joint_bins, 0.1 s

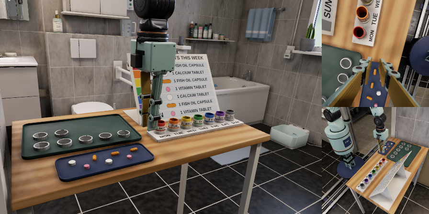R joints -3 38 125 -3 17 -87, 651 24 92, 1 -2 -100, -100 -6 -1, 23. Torso joints 151. Camera 52 356 356, 81 -50 -30, -51 -86 6

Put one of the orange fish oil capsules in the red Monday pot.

124 131 128 126 125 133 33 128
